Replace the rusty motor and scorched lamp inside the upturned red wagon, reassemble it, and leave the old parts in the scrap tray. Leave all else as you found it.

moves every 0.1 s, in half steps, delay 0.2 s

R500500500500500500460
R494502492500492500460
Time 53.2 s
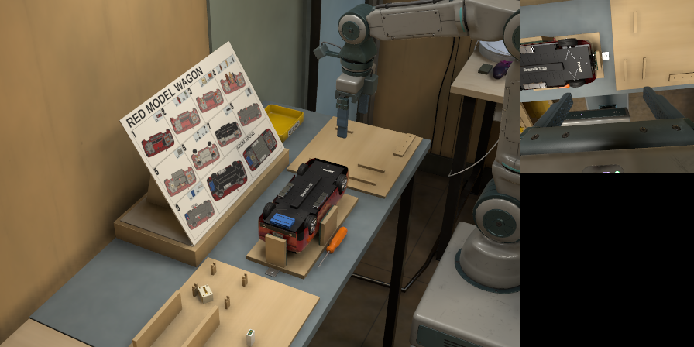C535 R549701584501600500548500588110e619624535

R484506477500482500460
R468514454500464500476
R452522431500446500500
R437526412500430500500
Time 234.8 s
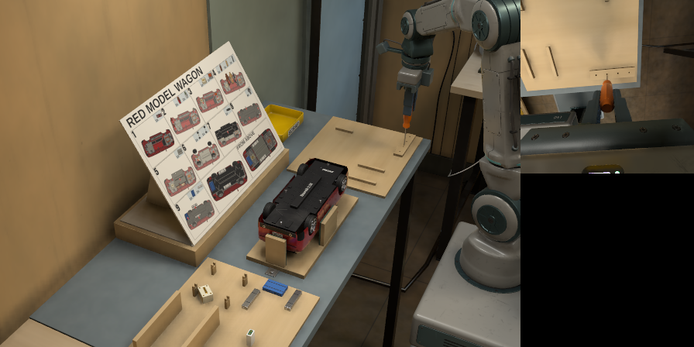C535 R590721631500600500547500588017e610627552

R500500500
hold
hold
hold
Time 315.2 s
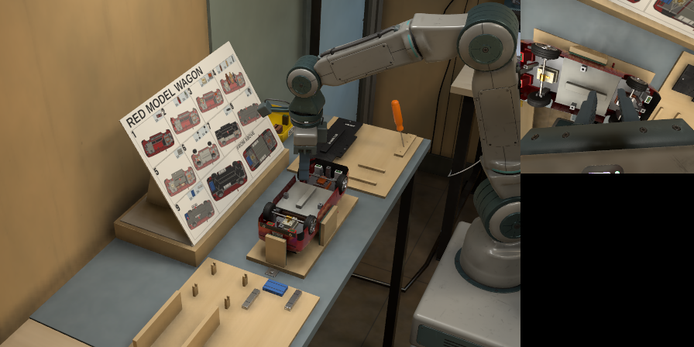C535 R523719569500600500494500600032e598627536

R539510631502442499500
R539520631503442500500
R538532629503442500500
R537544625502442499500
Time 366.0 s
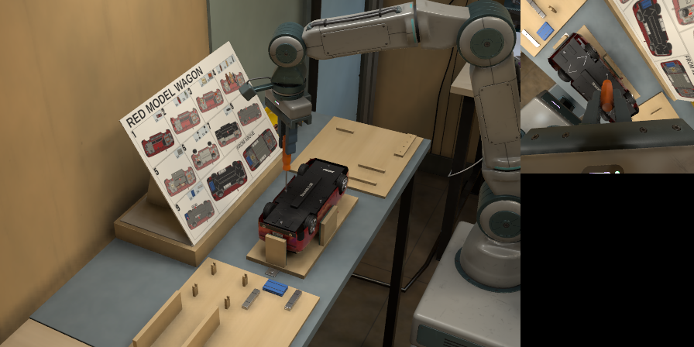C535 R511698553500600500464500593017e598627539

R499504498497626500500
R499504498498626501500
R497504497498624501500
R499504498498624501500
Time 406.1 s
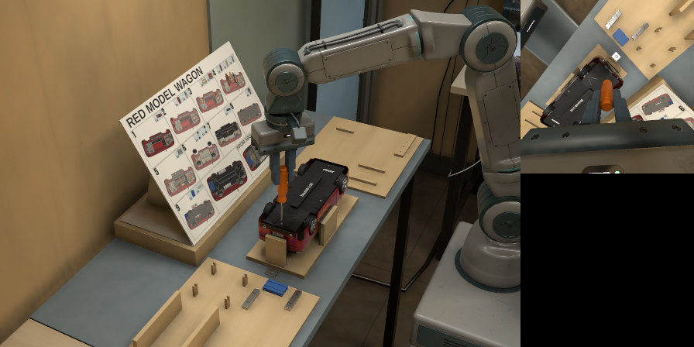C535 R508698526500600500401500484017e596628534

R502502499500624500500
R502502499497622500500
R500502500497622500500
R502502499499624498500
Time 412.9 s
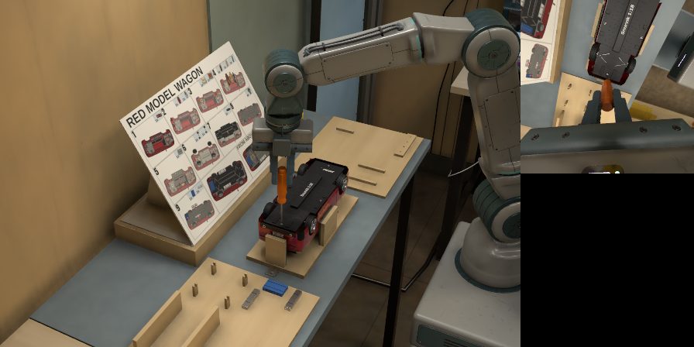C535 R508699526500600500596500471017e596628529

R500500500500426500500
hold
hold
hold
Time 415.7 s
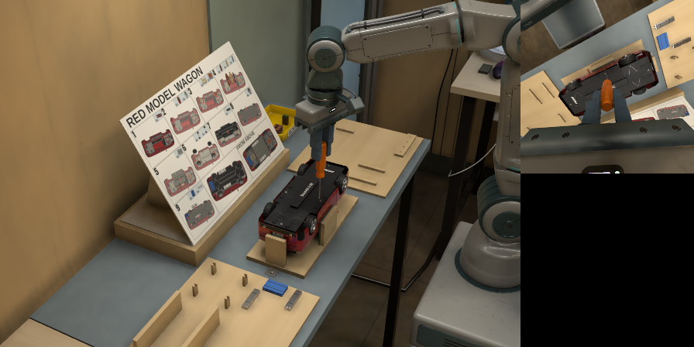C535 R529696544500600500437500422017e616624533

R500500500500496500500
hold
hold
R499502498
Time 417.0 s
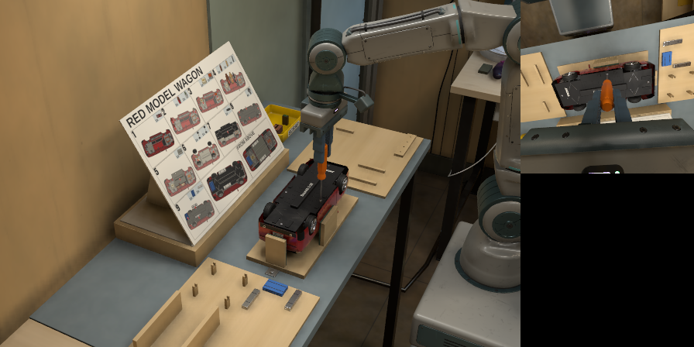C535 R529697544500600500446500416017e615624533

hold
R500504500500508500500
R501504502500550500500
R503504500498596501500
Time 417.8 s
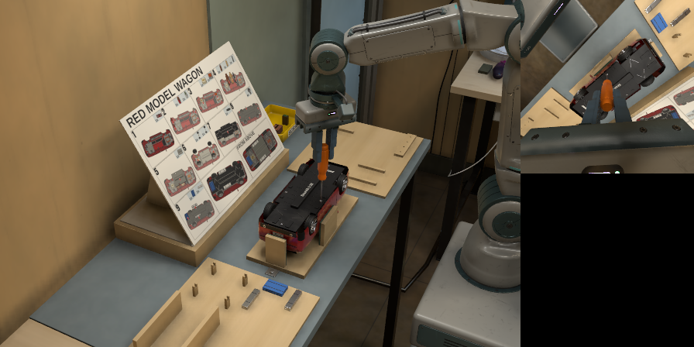C535 R529697544500600500405500469017e616624532

R503504497498624501500
R502504499497624500500
R502504499499624498500
R500504497499624498500
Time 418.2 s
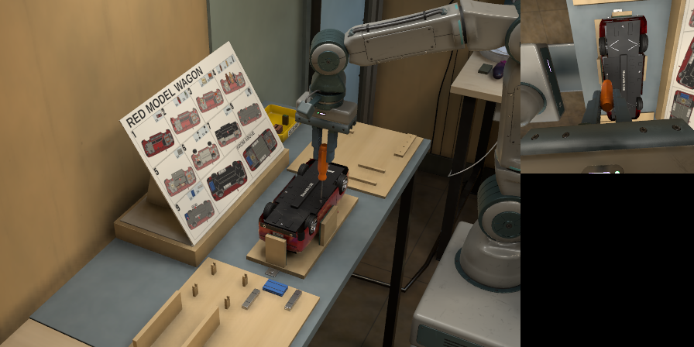C535 R530697544500600500423499564017e616624532

R502504496498624501500
R500504497498624501500
R500504497497624500500
R499504498497624500500
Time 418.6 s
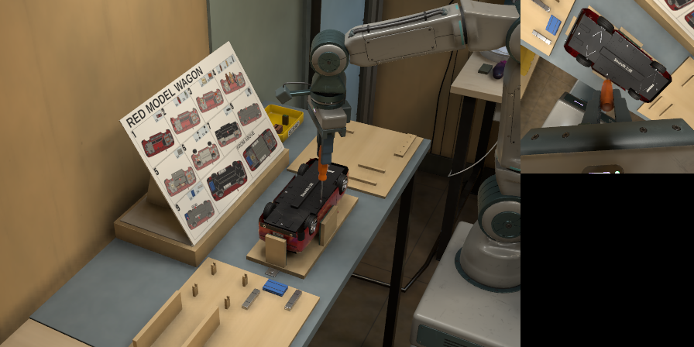C535 R530697543500600501502499600017e616624532

R499504498497624500500
R499504498497624500500
R499504498498624501500
R499504498498626501500
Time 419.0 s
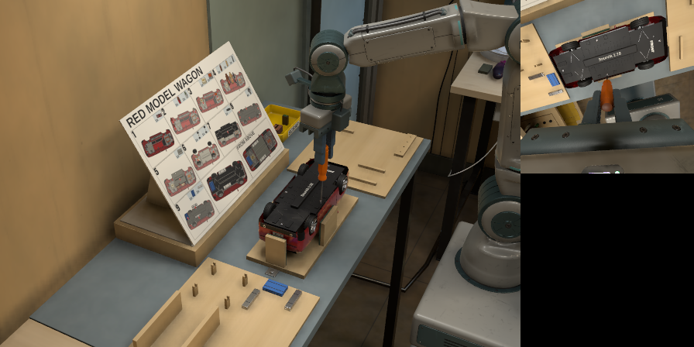C535 R530697543500600500572499570017e616624532

R497504500498626501500
R497504500497624500500
R497504500498624501500
R498504501498624501500
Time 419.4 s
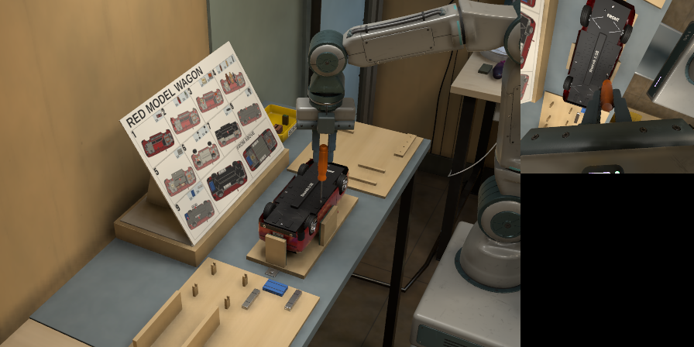C535 R529698543501600500597500476017e615624532

R498504501498624501500
R498502501498616501500
R500498500500574500500
R500492500500522500500
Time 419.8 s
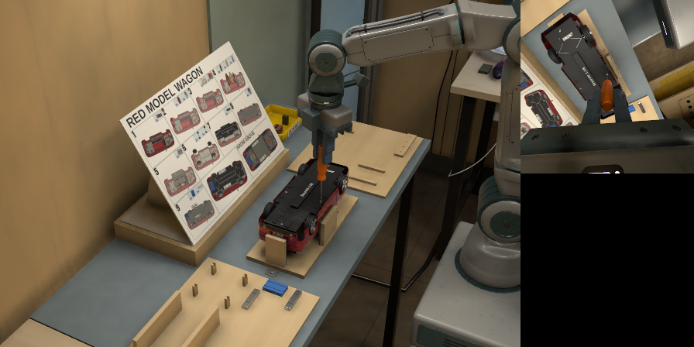C535 R529698544500600500543500410017e615624532

R500490500500456500500
R502494499500406500500
R500500497500382500500
R502500499500378500500
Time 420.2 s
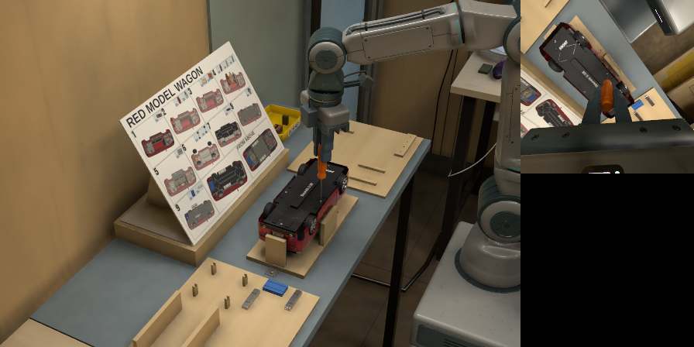C535 R529696543500600500562500422017e616624532

R502500499500378500500
R502500499502378499500
R502500499502378499500
R503500500500378500500
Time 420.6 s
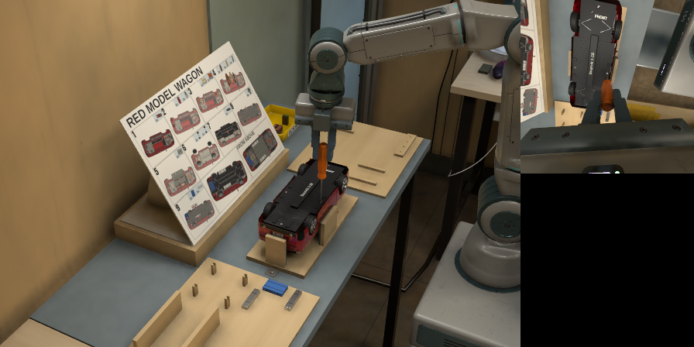C535 R529696543500600500600500499017e616624532

R504500502500378500500
R501500502502376499500
R501500502502376499500
R501500502500378500500
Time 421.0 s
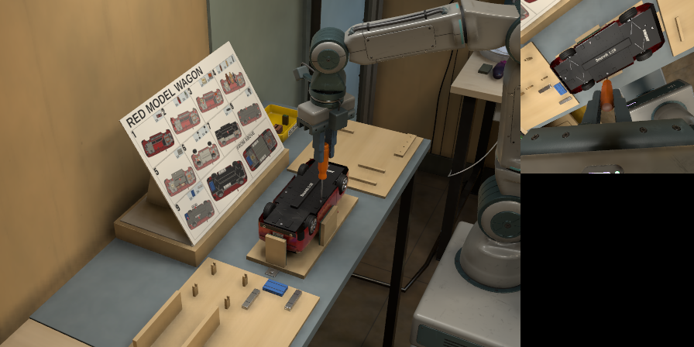C535 R530696543500600500563500578017e616624532

R501498502500378500500
R501498502502376499500
R500500503502376499500
R500500503500378500500
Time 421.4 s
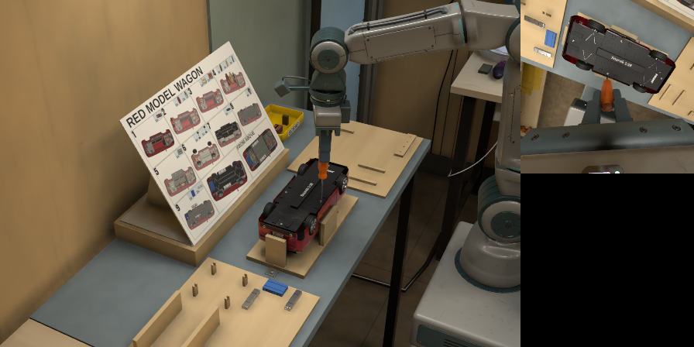C535 R530696543500600500478500598017e616624532

R500500503500378500500
R498500501500378500500
R498500501500378500500
R498500501501376502500
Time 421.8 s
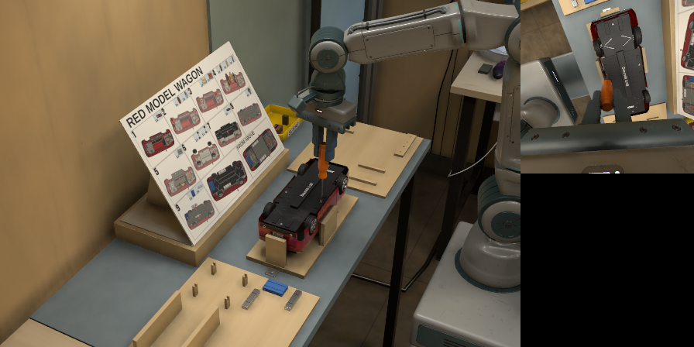C535 R530696544501600500416501554017e616624532

R498500501501376502500
R499500498502378499500
R497500500502378499500
R497502500500386500500
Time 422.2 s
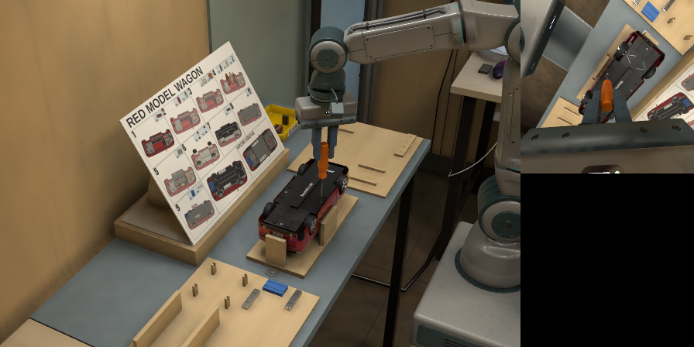C535 R529696544500600500405500468017e616624532

R500506500500426500500
R500510500500480500500
R500508500500544500500
R501504502498594501500
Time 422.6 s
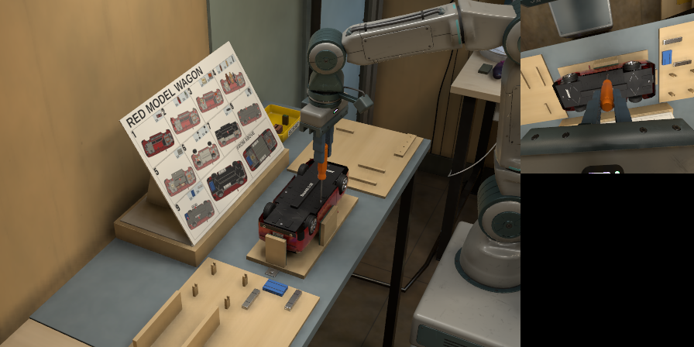C535 R529698544501600500444500417017e615624533

R503504500498620501500
R503504500500626500500
R502504499500624500500
R503504500499624498500
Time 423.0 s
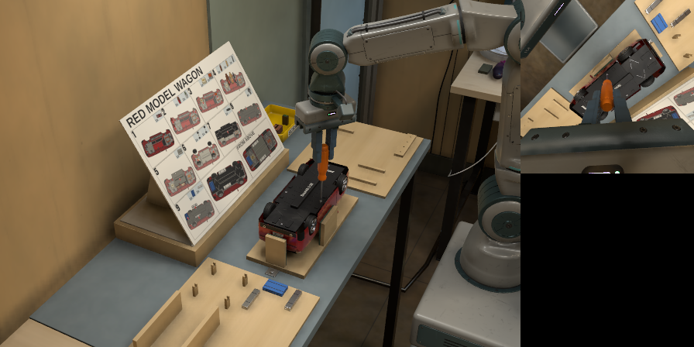C535 R529698544500600500402500480017e616624532

R503504500499624498500
R502504499499626498500
R502504499500626500500
R502504499500624500500
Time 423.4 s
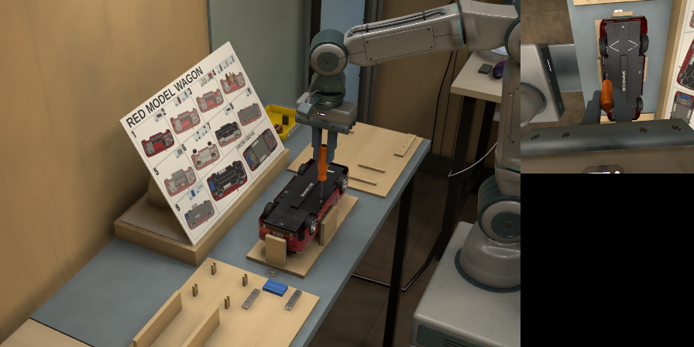C535 R530698544500600500423500564017e616624532

R502504499497624500500
R500504497497626500500
R500504497499626498500
R500504497499624498500
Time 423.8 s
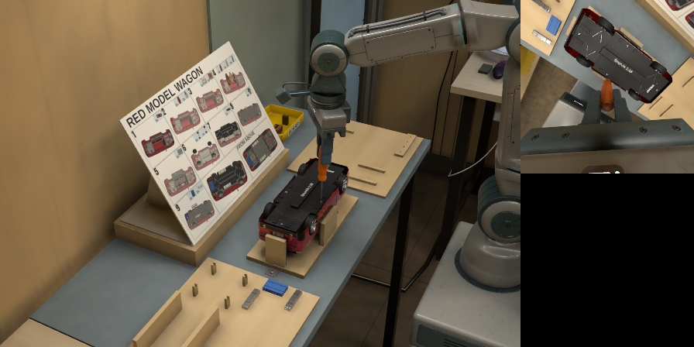C535 R530698544500600500491500600017e616624532

R499504498497624500500
R499504498497626500500
R499504498497626500500
R499504498498624501500
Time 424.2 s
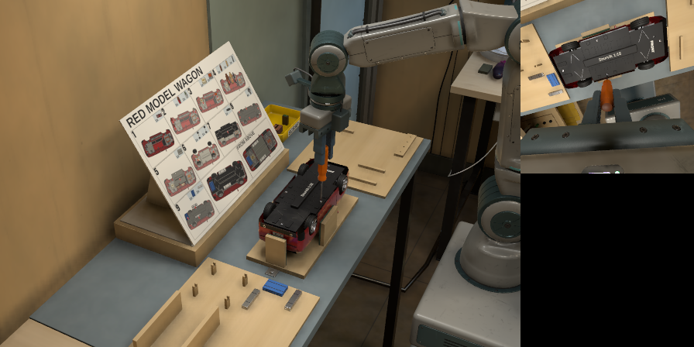C535 R529698543500600500579499561017e616624532

R499504498498624501500
R499504498498624501500
R497504500498626501500
R498504501498626501500
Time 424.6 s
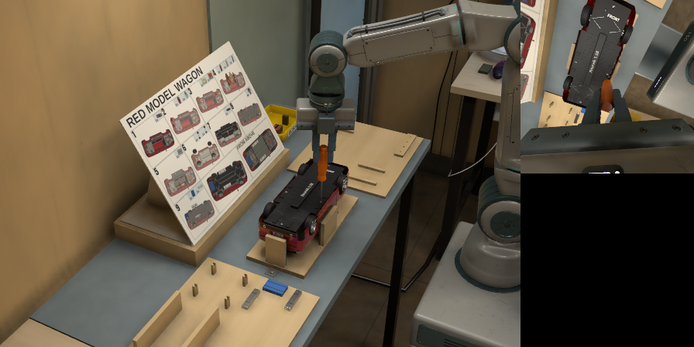C535 R529698543500600501599500487017e616624532

R498504501497624500500
R498504501498616501500
R500504500498576501500
hold
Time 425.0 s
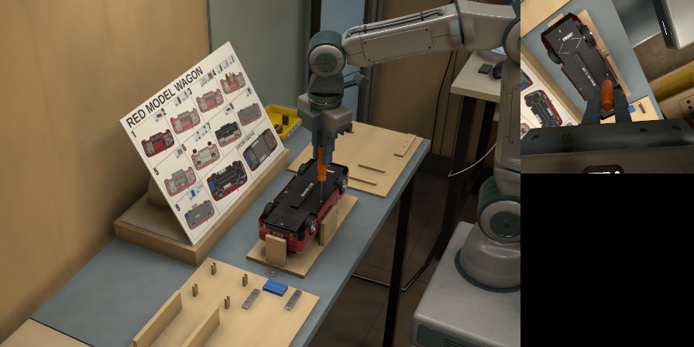C535 R529698544501600500544500410017e615624533

hold
R499504498500502500500
hold
hold
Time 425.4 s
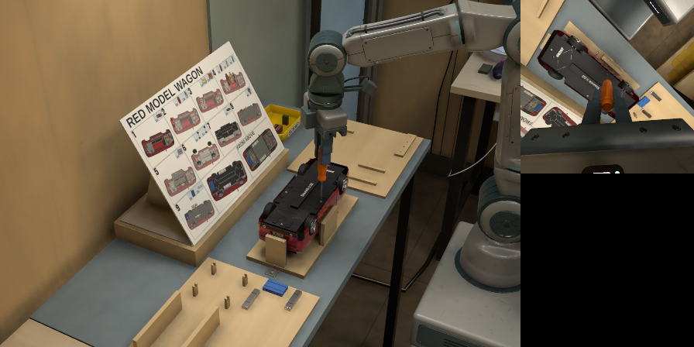C535 R529698544500600500532500405017e615624532

R500496500
R500492500498492501500
R500492500500452500500
R502496499500406500500
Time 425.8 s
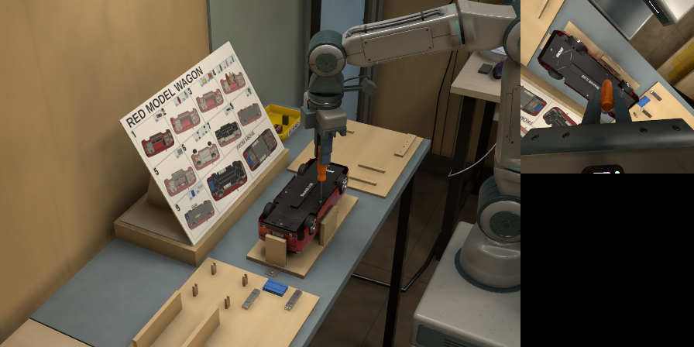C535 R529697543500600500534500406017e616624532

R502498499500382500500
R502498499500378500500
R502500499502378499500
R502500499502378499500
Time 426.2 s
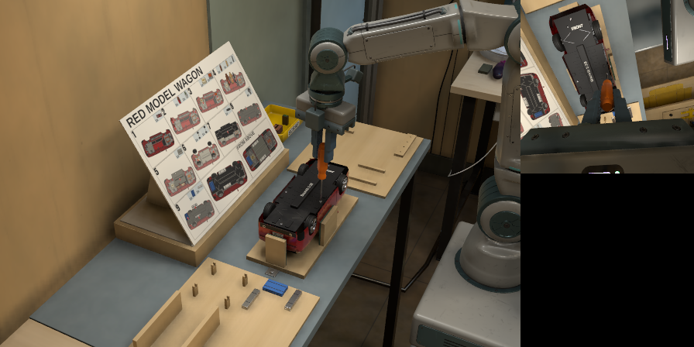C535 R529696543500600500590500456017e616624532

R503500500502376499500
R503500500500376500500
R503500500500378500500
R501500502502378499500
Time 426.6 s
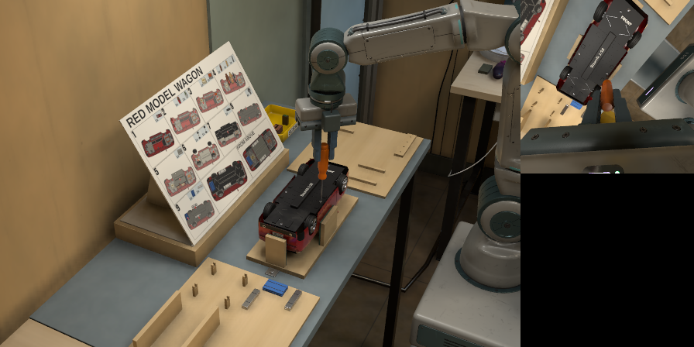C535 R530697543500600500590500543017e616624532

R501500502502378499500
R501500502500376500500
R501500502500376500500
R500500503502378499500
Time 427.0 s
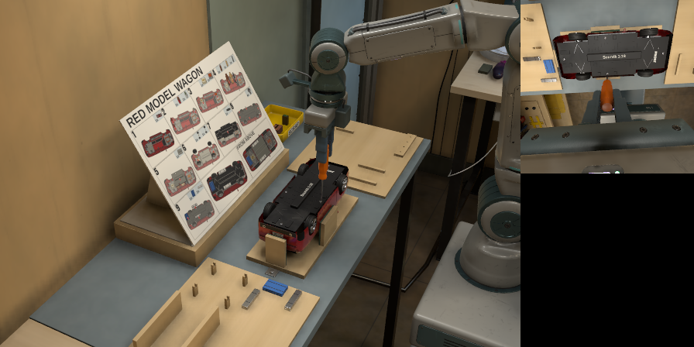C535 R530697543500600500534500594017e616624532

R500500503502378499500
R500500503500378500500
R501498502500378500500
R498500501500376500500
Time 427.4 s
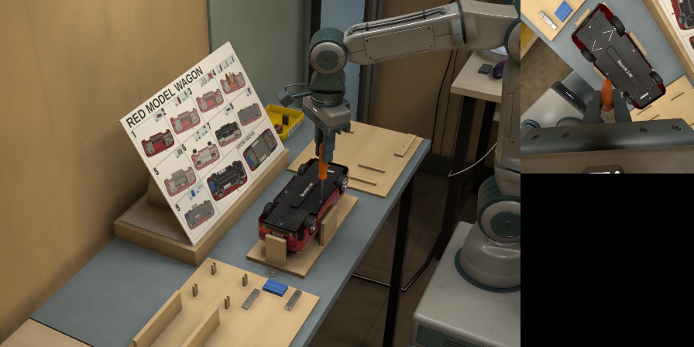C535 R530697544501600500438500579017e616624532

R498500501500376500500
R498500501501378502500
R497498500501378502500
R497500500502376499500
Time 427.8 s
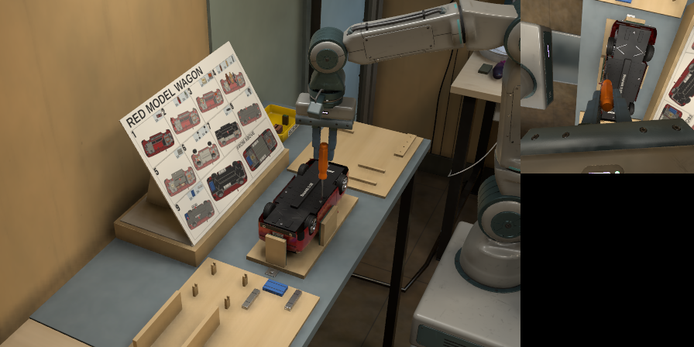C535 R530697544500600500400500501017e616624532

R497502500502376499500
R499504498500386500500
R500506500500428500500
R500508500500480500500
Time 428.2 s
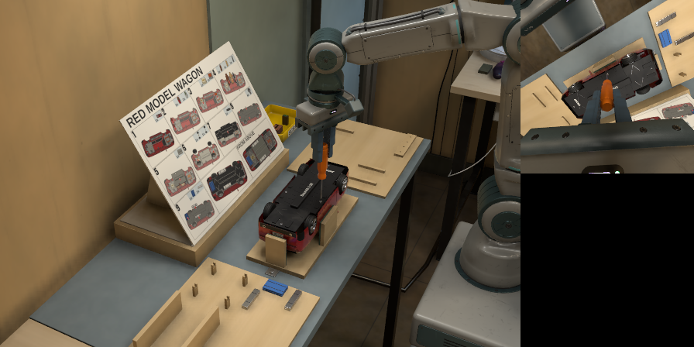C535 R529697544501600500436500423017e615624533

R500506500498544501500
R503504500498594501500
R503504500500618500500
R503504500499624498500
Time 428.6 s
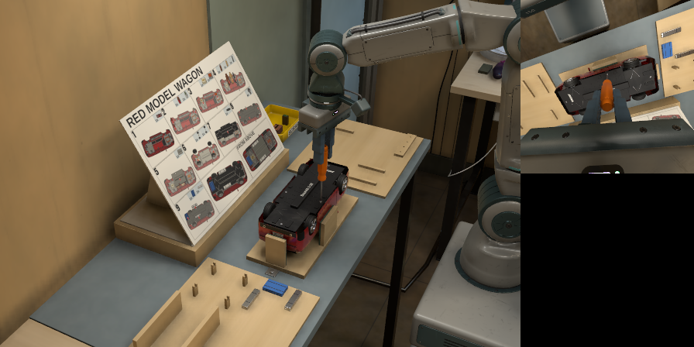C535 R529698544500600500427500431017e615624533

R501504502499624498500
R503504500500624500500
R502504499500624500500
R503504500499624498500
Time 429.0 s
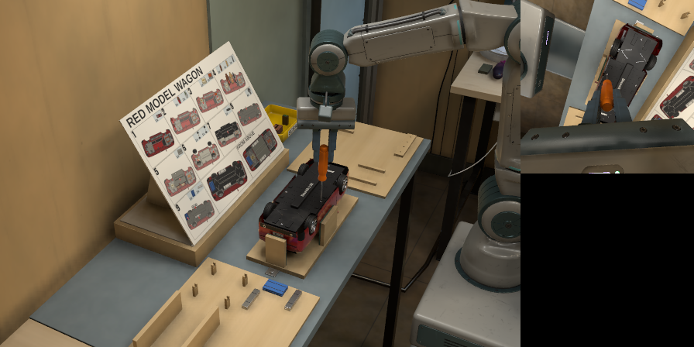C535 R530698544500600500403500524017e616624532

R502504499499624498500
R502504499499624498500
R502504499499624498500
R502504499497624500500
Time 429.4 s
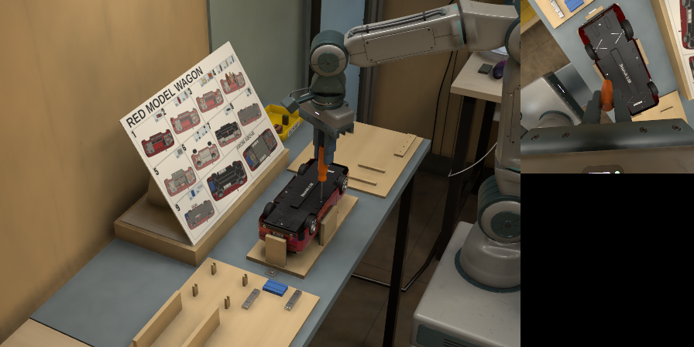C535 R530698544500600501458499591017e616624532

R500504497499624498500
R500504497499624498500
R500504497497624500500
R500504497497624500500
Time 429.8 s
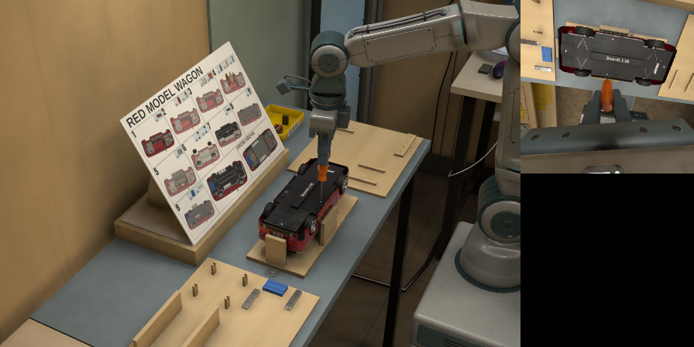C535 R530698543500600501545499589017e616624532

R499504498497624500500
R499504498497624500500
R499504498498624501500
R499504498500624500500
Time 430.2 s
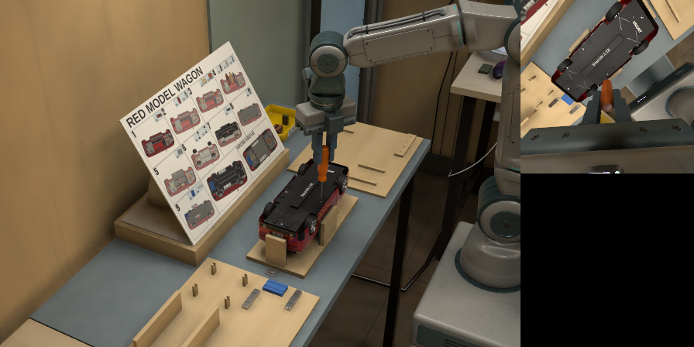C535 R529698543500600500598500520017e616624532

R497504500497624500500
R498504501497624500500
R498504501498624501500
R500502500498616501500
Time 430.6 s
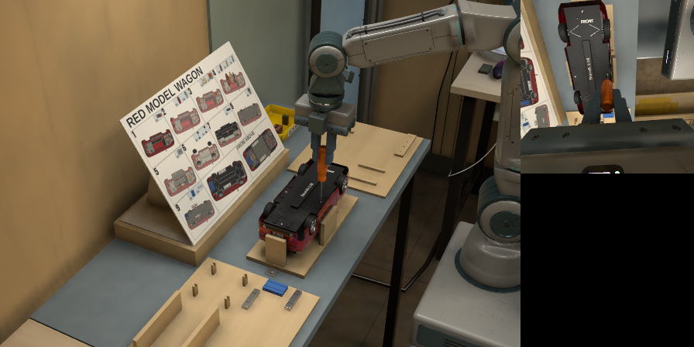C535 R529698543500600500577500436017e615624532

R500496500498574501500
R500492500500520500500
R500492500500456500500
R500496500500406500500
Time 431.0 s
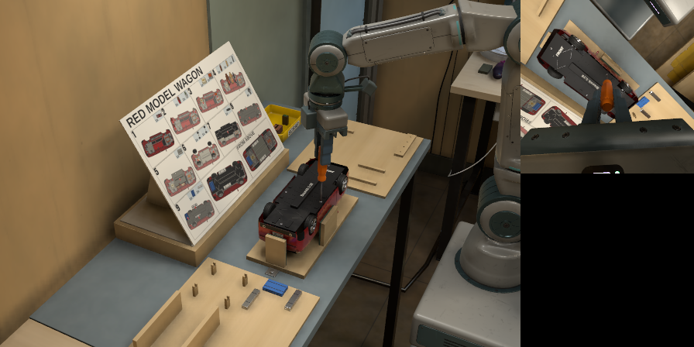C535 R529697543500600500533500406017e616624532

R502498499500382500500
R502500499502378499500
R502500499502378499500
R502500499502378499500
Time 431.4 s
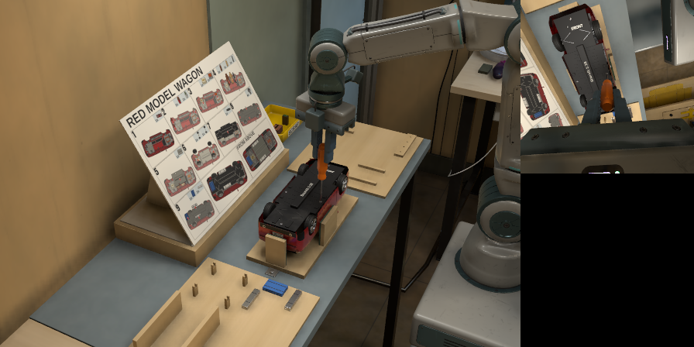C535 R529697543500600500590500456017e616624532

R503498500500376500500
R503500500500376500500
R501500502500378500500
R501500502502378499500
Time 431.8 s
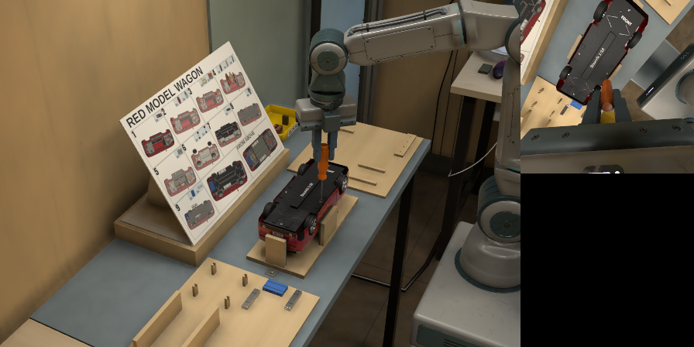C535 R530697543500600500590500543017e616624532

R501500502502378499500
R501500502502376499500
R501500502500376500500
R501498502500378500500
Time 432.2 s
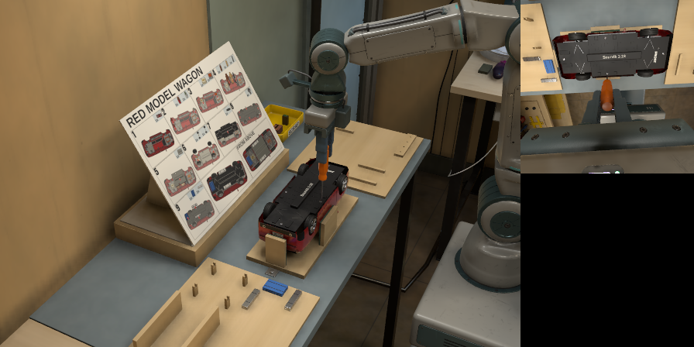C535 R530697543500600500534500594017e616624532

R500500503500378500500
R500500503502378499500
R498500501502376499500
R498500501500376500500
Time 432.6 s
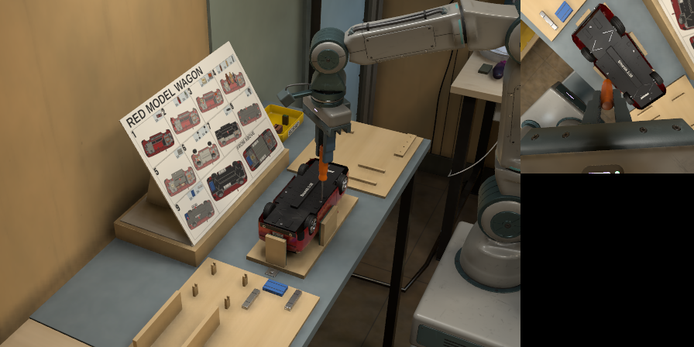C535 R530697544501600500438501579017e616624532

R498500501500378500500
R498500501501378502500
R500500500501378502500
R500500500500378500500
